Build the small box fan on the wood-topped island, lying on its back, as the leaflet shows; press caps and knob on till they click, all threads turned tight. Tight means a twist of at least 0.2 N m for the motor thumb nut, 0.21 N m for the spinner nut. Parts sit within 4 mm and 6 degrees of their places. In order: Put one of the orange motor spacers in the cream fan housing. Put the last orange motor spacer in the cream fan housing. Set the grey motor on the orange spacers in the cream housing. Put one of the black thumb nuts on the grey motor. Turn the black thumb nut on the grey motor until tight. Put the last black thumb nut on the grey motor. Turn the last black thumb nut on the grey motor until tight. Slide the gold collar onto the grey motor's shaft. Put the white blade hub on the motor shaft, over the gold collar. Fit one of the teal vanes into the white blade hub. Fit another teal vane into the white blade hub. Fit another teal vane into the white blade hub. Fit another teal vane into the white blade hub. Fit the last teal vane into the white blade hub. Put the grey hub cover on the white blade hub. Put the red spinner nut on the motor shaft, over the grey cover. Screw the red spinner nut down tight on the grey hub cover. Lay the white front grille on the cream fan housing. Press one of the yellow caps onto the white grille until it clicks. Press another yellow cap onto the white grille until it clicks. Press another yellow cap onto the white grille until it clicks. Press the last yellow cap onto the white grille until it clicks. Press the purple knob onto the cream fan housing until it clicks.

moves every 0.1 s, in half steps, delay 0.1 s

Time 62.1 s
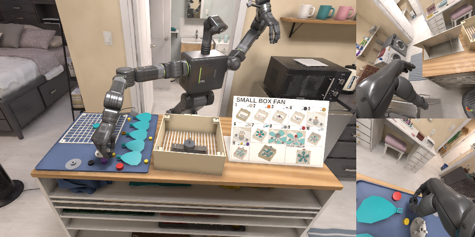C533 R434642398499600500471500404009t516531624i516565625m506545563r490542556l478541551e430597500 L626550540500600500460500592096t515512623i521394624m504394625r487393622l472396602e644541625

R589450541501440498500
R601450546500432500500
R609452548500428500500
R611452549500426497500
R611456549501426498500
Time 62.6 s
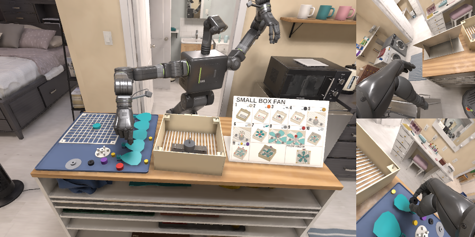C533 R457630408499600500521500402009t516531624i516565625m506545563r490542556l478541551e427598505 L626550540500600500460500592096t515512623i521394624m504394625r487393622l472396602e644541625

R612458551501426498500
R614470549501426498500
R611486549501426498500e522482469 Le507504498
R607512548501430498500e525484469
R598534543501436498500
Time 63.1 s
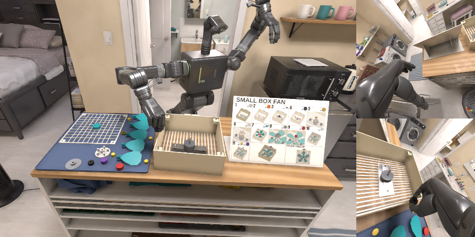C533 R484623419499600500574500432009t516531624i516565625m506545563r490542556l478541551e429596501 L626550540500600500460500592096t515512623i521394624m504394625r487393622l472396602e644541625

R582564537501446498500
R560584529501460498500
R537590519501474498500
R519580512500486497500
R508560507500494497500
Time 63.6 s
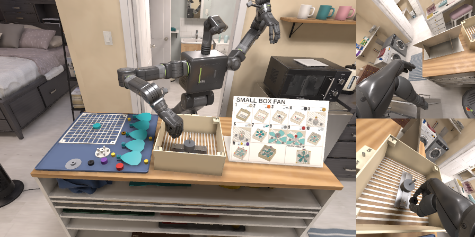C533 R501639426499600500593501463009t516531624i516565625m506545563r490542556l478541551e433597497 L626550540500600500460500592096t515512623i521394624m504394625r487393622l472396602e644541625

R502542504
R499522502500498500500
R497510500
hold
hold
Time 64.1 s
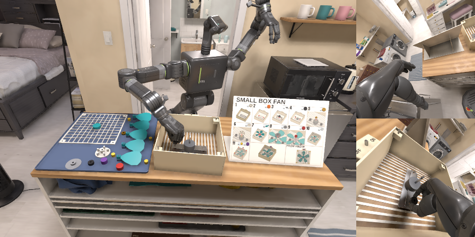C533 R502647427500600500594500465009t516531624i516565625m506545563r490542556l478541551e433599496 L626550540500600500460500592096t515512623i521394624m504394625r487393622l472396602e644541625

hold
hold
hold
R493502502
hold
R493502502
R496500502
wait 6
R499502502
R500506500
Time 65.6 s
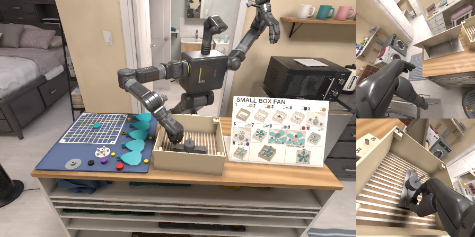C533 R501647427500600500594500465009t516531624i516565625m506545563r490542556l478541551e433599497 L626550540500600500460500592096t515512623i521394624m504394625r487393622l472396602e644541625

R500508500
R499508502
R497508503
R496510502t502511496r500501500
R497512500
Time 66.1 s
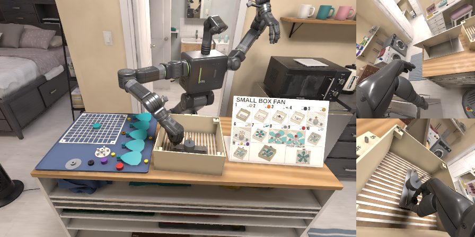C533 R502649427500600500594500465009t516531624i516565625m506545563r490542556l478541551e433599497 L626550540500600500460500592096t515512623i521394624m504394625r487393622l472396602e644541625

R497512500
R497512500
R496510502
hold
hold
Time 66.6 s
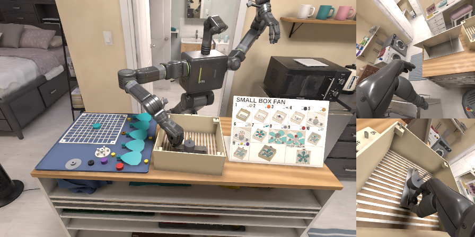C533 R502651427500600500594500465009t517531624i516565625m506545563r490543556l478541551e433599496 L626550540500600500460500592096t515512623i521394624m504394625r487393622l472396602e644541625

hold
Rt501508498i501491497
R496504502t500503499i500497499
Rt500499500i500501500
Rt500499500i500501500
Rt500498500i500502500
Rt500497500i500502500
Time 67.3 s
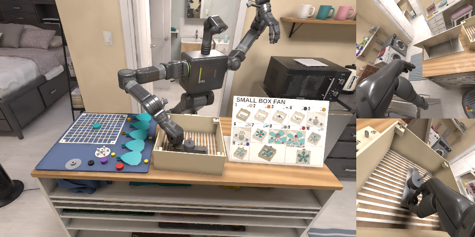C533 R501651427500600500594500465011t517529624i515567625m506545563r490543556l478541551e433600497 L626550540500600500460500592096t515512623i521394624m504394625r487393622l472396602e644541625

Ri500502500
hold
Rt499498500m500499505r500498503l500500503
Rt499498500m500498507r500497504l500499503
R497496500m500499509r500498506l501498506
R497484500t500498500m500500506r500500504
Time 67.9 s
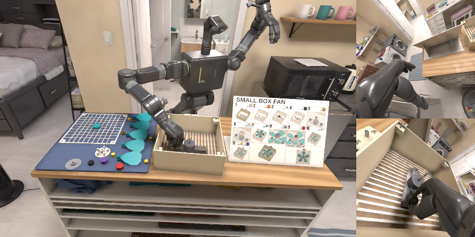C533 R501651427500600500594500465015t516526624i515569625m506543567r490541559l478541553e433600497 L626550540500600500460500592096t515512623i521394624m504394625r487393622l472396602e644541625

R497468500m500500502r500500503l500500503
R499446502t500499500m500501502r500500502l500500502
R499428502r500500502e505478491
R497418500r500500502
R496422502r500500502l500500501
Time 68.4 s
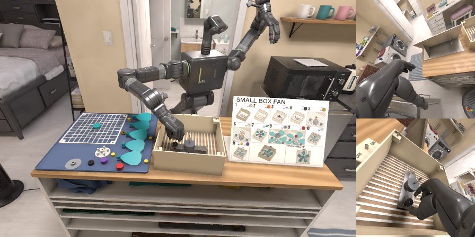C533 R502642427500600500594500465017t516524624i515569625m506543573r490540564l479539559e433598497 L626550540500600500460500592096t515512623i521394624m504394625r487393622l472396602e644541625

R496436502m500500501
R499450502
R497472500
R497488500
hold
